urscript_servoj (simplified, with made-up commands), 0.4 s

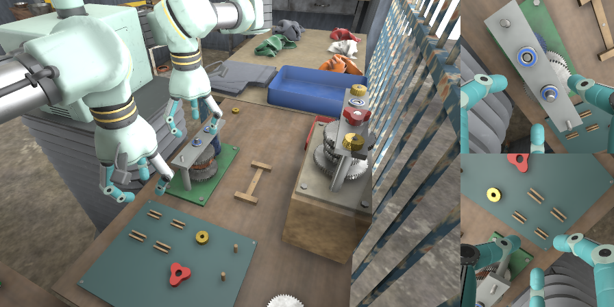R joints 112 57 -94 132 -109 114 30, 353 -250 152, 0 0 -100, -99 -12 0, 44, tips 0 -30 146, 26 15 146, -26 15 146. L joints 99 7 -79 113 -119 121 65, 349 -40 152, 0 0 -100, 100 -3 0, 78, tips 0 47 146, 40 -24 146, -40 -23 146. Torso joints 260. Base. Camera 620 -465 494, -29 69 -66, 93 37 -2
right: servoj([1.9521, 1.0009, -1.6352, 2.3039, -1.9094, 1.9883, 0.5289])
right: rq_move(176)
right: set_thumb([0.000, -0.030, 0.146])
right: set_index([0.026, 0.015, 0.146])
right: set_middle([-0.026, 0.015, 0.146])
left: servoj([1.7259, 0.1213, -1.3767, 1.9758, -2.0713, 2.1107, 1.1272])
left: rq_move(116)
left: set_thumb([0.000, 0.047, 0.146])
left: set_index([0.040, -0.024, 0.146])
left: set_middle([-0.040, -0.023, 0.146])
set_torso([0.260])
set_base([0.000, 0.000, 0.0000])

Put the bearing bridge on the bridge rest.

right: set_thumb([0.000, -0.029, 0.146])
right: set_index([0.025, 0.015, 0.146])
left: servoj([1.7194, 0.1264, -1.3806, 1.9828, -2.0756, 2.1070, 1.1301])
left: set_thumb([0.000, 0.046, 0.146])
left: set_index([0.041, -0.023, 0.146])
left: set_middle([-0.041, -0.023, 0.146])
set_base([0.000, 0.000, 0.0005])
